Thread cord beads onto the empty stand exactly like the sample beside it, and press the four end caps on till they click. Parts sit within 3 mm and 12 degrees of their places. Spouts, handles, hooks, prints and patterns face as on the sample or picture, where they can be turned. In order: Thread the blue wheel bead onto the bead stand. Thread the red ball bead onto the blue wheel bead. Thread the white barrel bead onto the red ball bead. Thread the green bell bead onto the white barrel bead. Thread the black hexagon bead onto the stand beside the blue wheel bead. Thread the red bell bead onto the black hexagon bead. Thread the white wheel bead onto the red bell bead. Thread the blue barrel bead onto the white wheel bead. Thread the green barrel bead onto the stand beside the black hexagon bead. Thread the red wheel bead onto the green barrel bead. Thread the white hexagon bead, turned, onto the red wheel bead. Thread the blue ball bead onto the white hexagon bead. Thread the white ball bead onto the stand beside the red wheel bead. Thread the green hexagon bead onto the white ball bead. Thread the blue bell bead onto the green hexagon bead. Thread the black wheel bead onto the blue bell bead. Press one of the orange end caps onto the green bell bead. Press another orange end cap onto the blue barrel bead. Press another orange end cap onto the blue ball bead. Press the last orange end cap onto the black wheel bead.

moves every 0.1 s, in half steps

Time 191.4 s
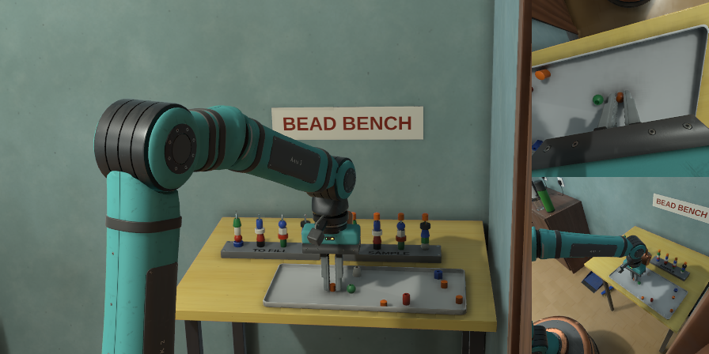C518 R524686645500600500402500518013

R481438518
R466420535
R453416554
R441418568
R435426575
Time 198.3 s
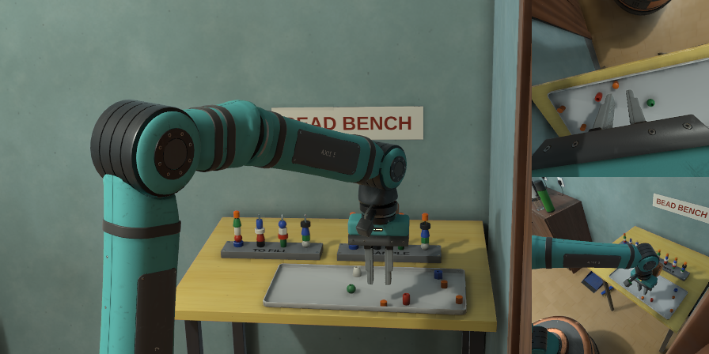C518 R545676626500600500402500518022

R506518489
hold
R500500498
hold
hold
R500504498
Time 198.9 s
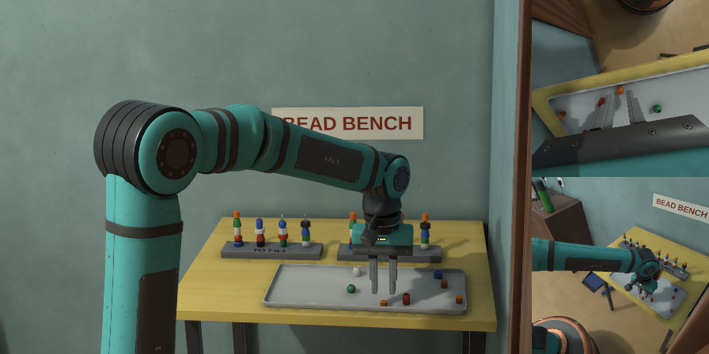C518 R546679625500600500402500518022

R499512496502502500500
R499520496
R497524496
R498524498
R498520498
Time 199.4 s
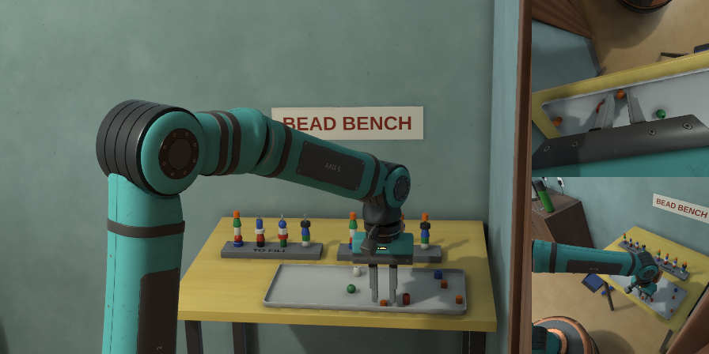C518 R546684625500600500402500519022

R500512498
R500506498
hold
hold
R498498498500500500495
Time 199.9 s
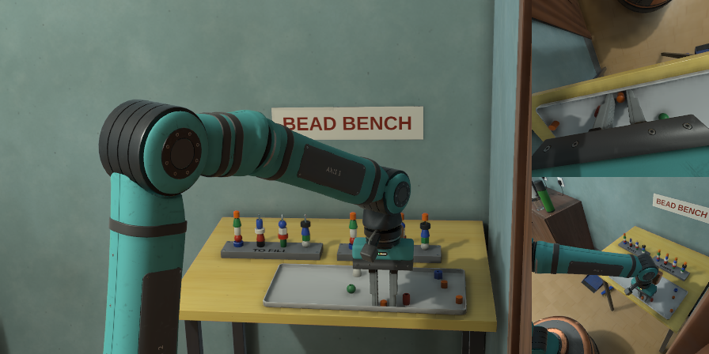C518 R546686625500600500402500519022

hold
R500498498500500500495
R500496498
R500496498500500500496
hold
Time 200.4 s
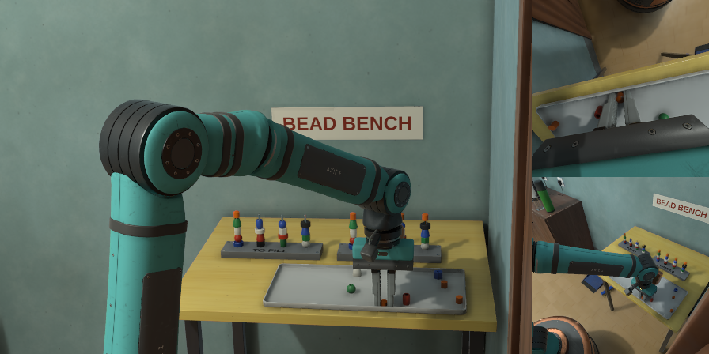C518 R547686625500600500402500519013

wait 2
R498490498
R496480501
R488454511
R478430525
R462412546
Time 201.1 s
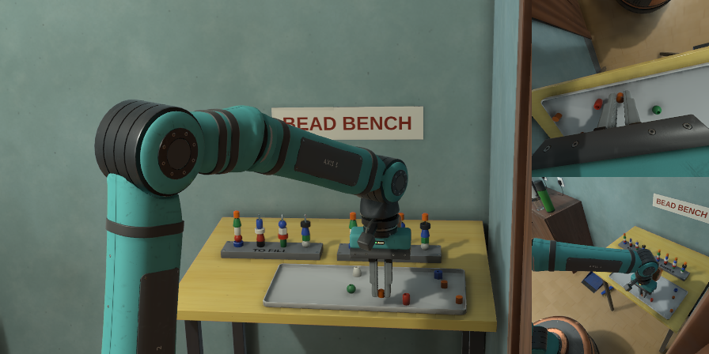C518 R545679627500600500402500519013

R450410565
R438418577
R431430585
R426450592
R421470599
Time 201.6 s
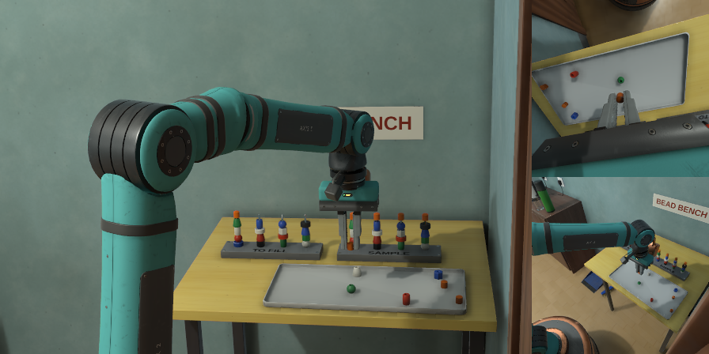C518 R531662645501600500402501519013

R420488601
R418494602
R418498602
R418498602
R418498602
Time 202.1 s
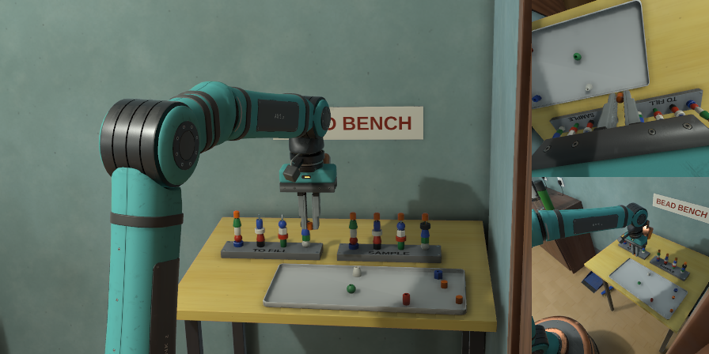C518 R514661667500600500402501519013

R418498602
R418498604
R420498601
R425498596
R433498584
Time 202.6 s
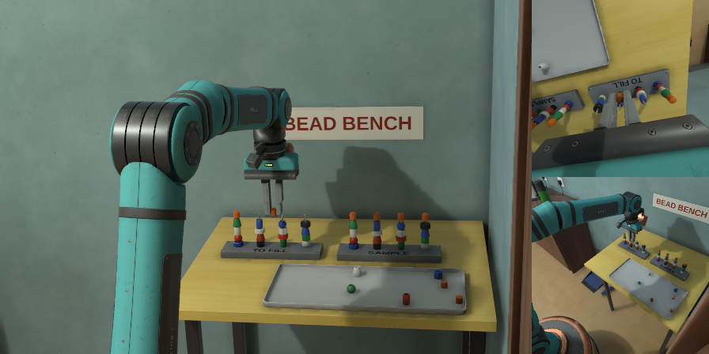C518 R494661693500600500402500519013

R450496559
R470498534
R486496513
hold
hold
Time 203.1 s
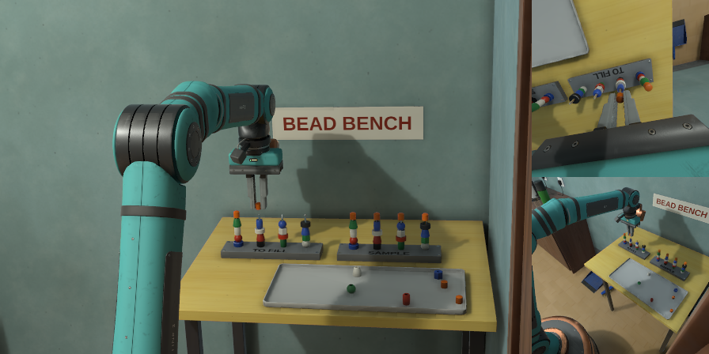C518 R487661702500600500402500519013

hold
R500502498500500500490
R500508500
R500514500
R500516498
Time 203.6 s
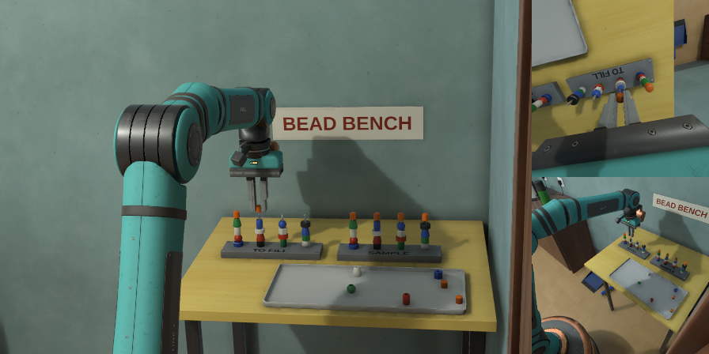C518 R487663702500600500402500519012

R497516496
R497516496
R498514498
R500512498
R500512498
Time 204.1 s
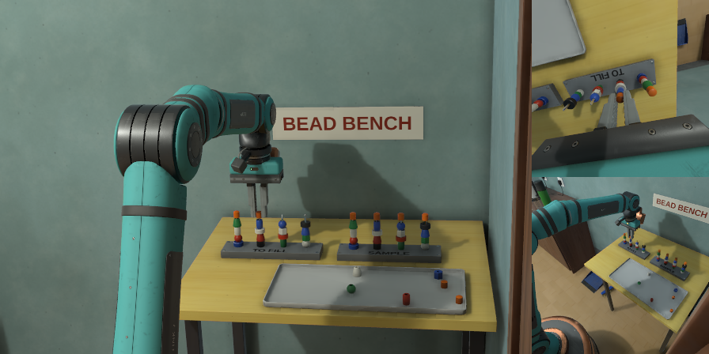C518 R487666702500600500402500519012

R500516498
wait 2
R498506498
R498498498
R500494498
R500492498
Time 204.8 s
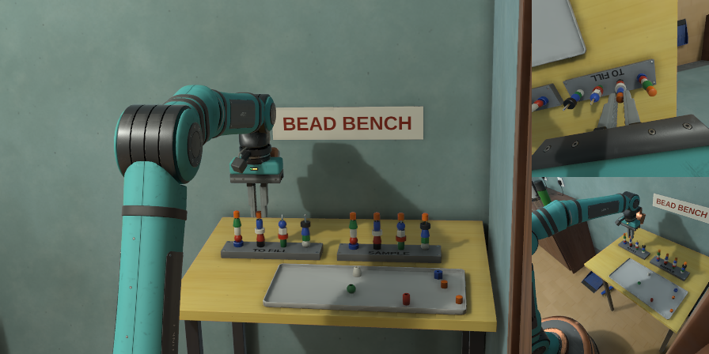C518 R487666702500600500402500519012

hold
hold
R500492498502500500510
hold
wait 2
R498494498
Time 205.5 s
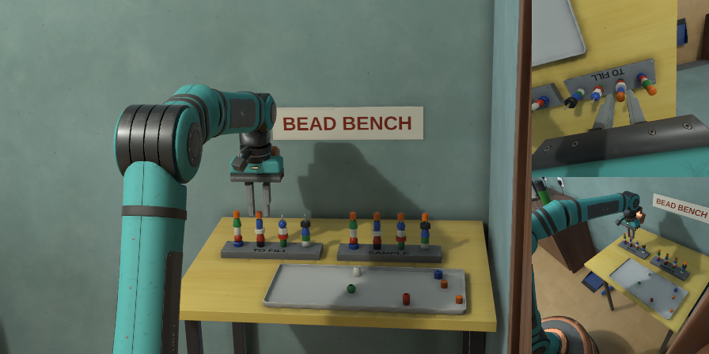C518 R487665702500600501402500519022

R498484498
R503470495
R514456487
R535456473
R561468458
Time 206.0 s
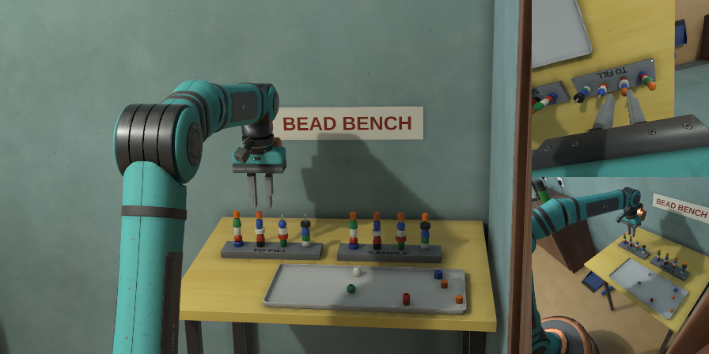C518 R490659700500600501402500519022

R585484445
R598494436
R601496432
R602496429498500498500
R602496429
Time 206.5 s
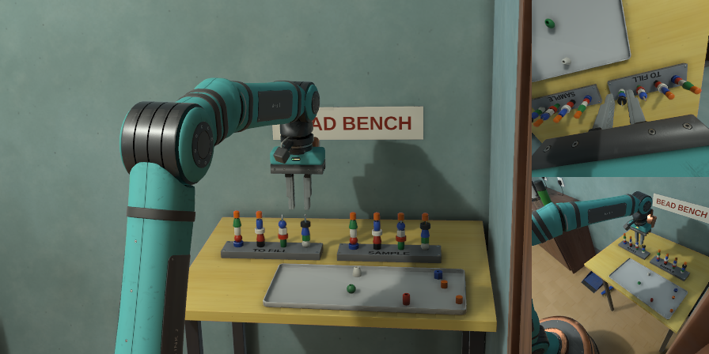C518 R512657686499600500402499519022

R603498431
R603498431
R603496431
R605496431
R605496431
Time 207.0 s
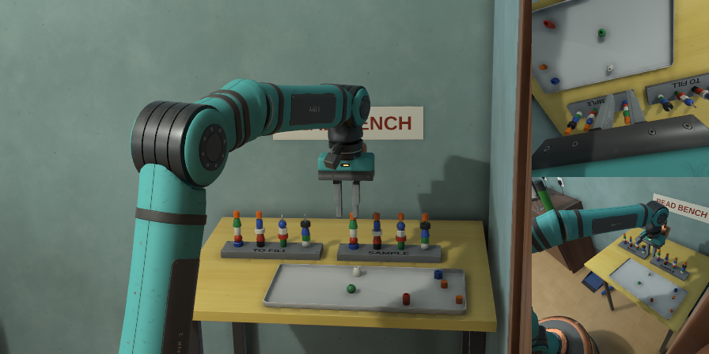C518 R536657670500600500402500519022

R603500431
R602502429
R601512432
R597528434
R592550439500498498500
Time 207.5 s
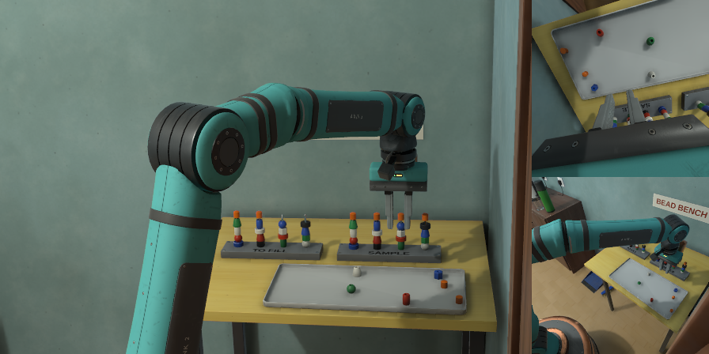C518 R560660655500600500402500519022

R585564443
R573572447
R563574456
R545562467
R525540481
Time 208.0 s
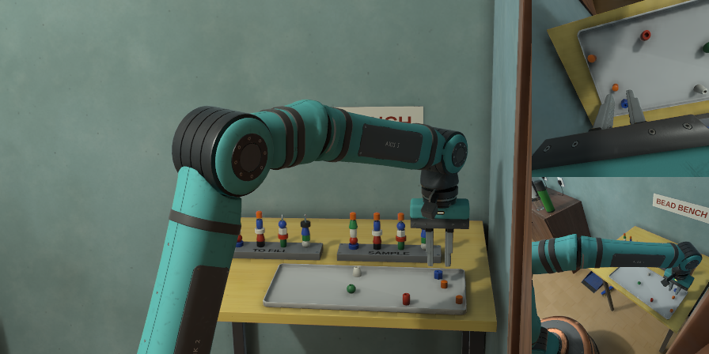C518 R577676644500600500402500518022

R509518492
hold
hold
R498498498
hold
hold
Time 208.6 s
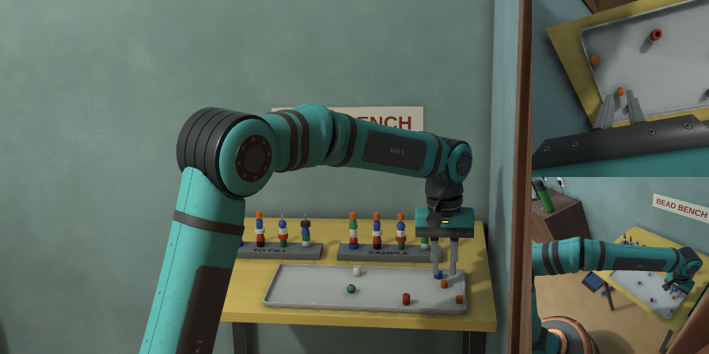C518 R579679643500600500402500518022

R500504498
R500512500502500502500
R500520500
R498522498
R498522498
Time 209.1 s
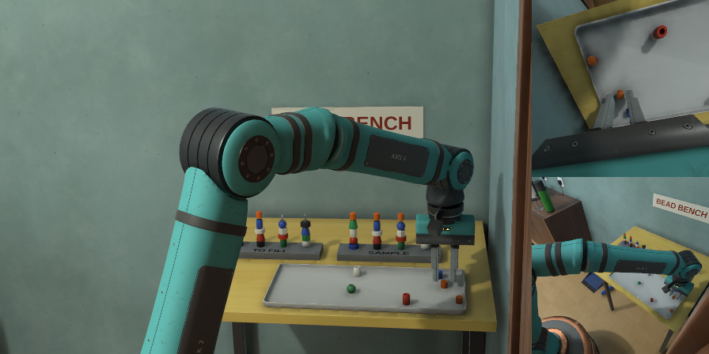C518 R579683643500600500402499518022

R500518498
R500512498
R500506498
hold
R498498498
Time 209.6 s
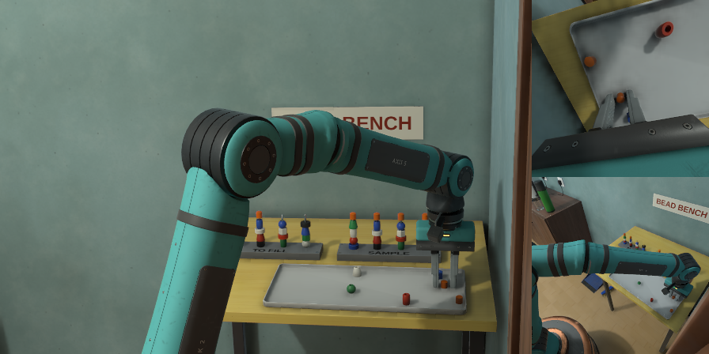C518 R579686643500600501402500518022

R498498498500500500495
hold
R500498498500500500495
hold
R498496498500500498496
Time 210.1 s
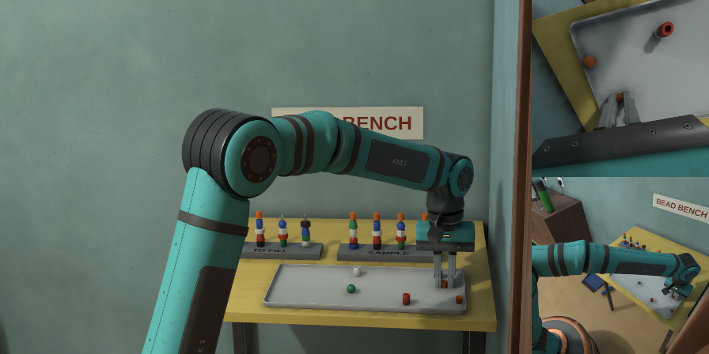C518 R579686643500600500402499518013

R498496498
R498496498500500500500
hold
hold
hold
R498490498
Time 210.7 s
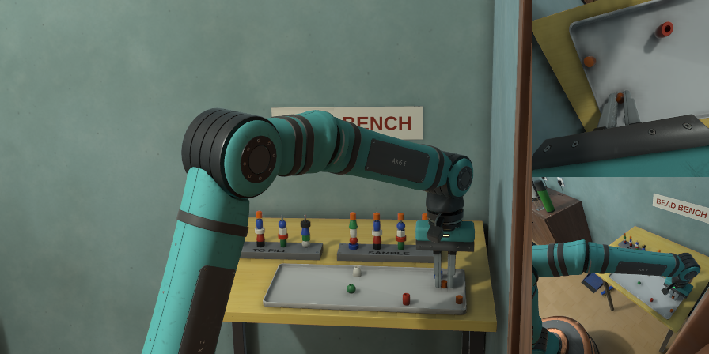C518 R579686643500600500402500518013

R496478499
R487452506
R473430517
R451414533
R431410545
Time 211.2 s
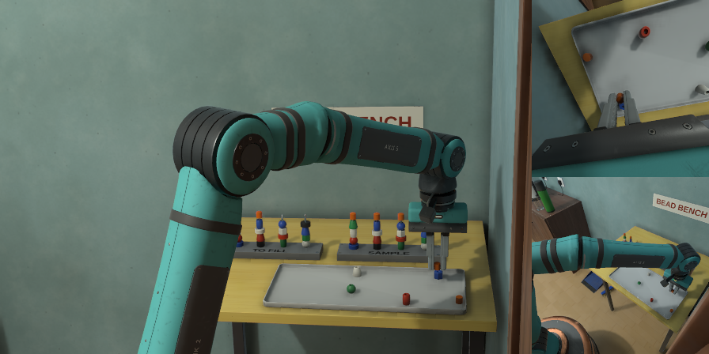C518 R574675647500600500402500518013

R416418554
R408428562
R403450567500500500500
R397470572
R393486573
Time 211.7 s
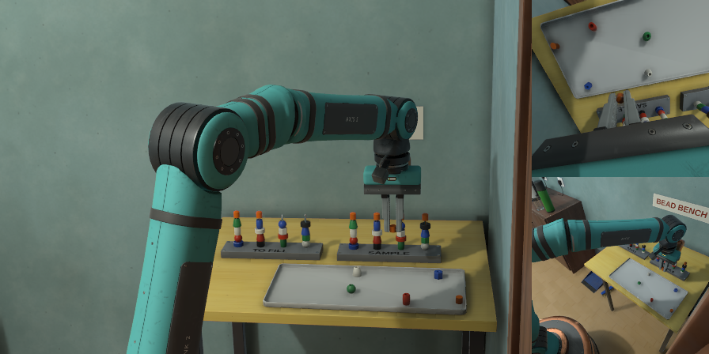C518 R553661661500600500402501518013

R391494573
R391496573
R391496573
R391496573
R391496573
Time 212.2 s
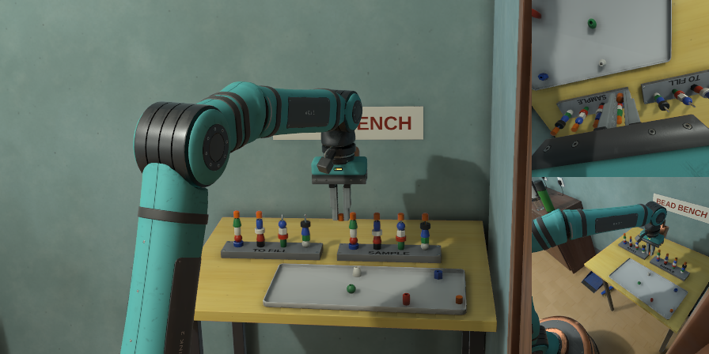C518 R528661679501600500402501518013

R391498573
R393498573
R399498570
R410496561
R435498543
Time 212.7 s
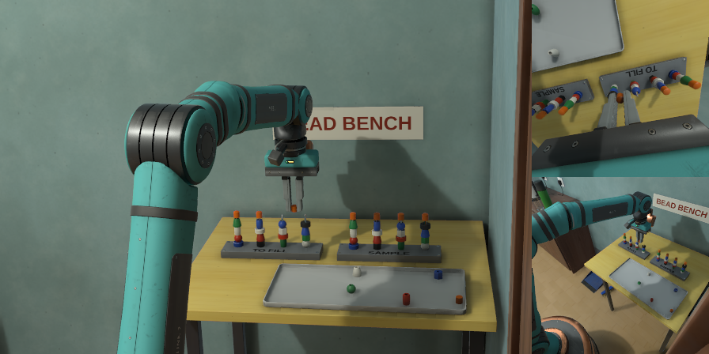C518 R505661696501600500402501518013

R460498526
R483496509
hold
hold
hold
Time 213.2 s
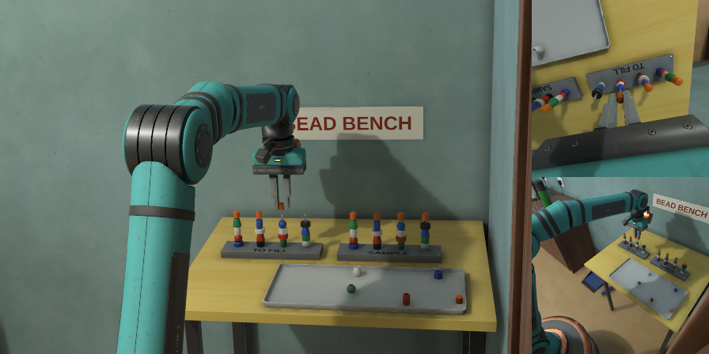C518 R500661699500600500402500518013

R498502498500500500490
R498508500
R498514500
R498516498
R498516498
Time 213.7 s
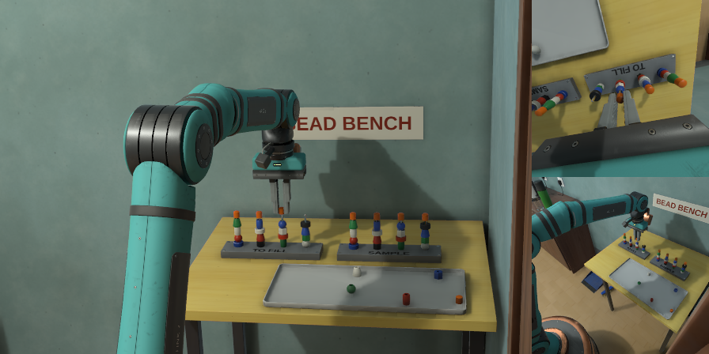C518 R500664699500600500402500518012

R498516498
R498516498
R498518498
R498514498
R498516498
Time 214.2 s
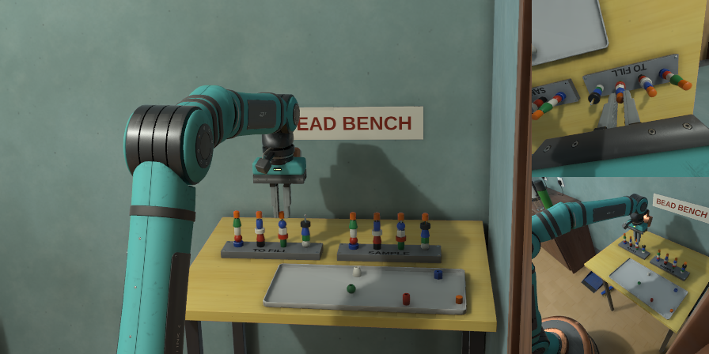C518 R500666699500600500402500518012

hold
hold
R498508498
R498498498
R498496498
R498492498
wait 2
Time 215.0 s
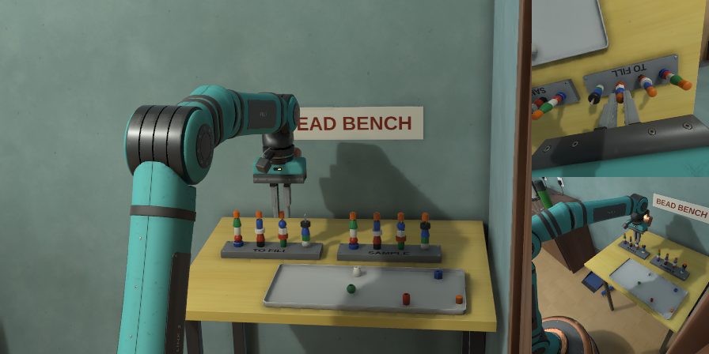C518 R500666699500600500402500518012

R498492498502500500510
hold
hold
hold
hold
R498488498
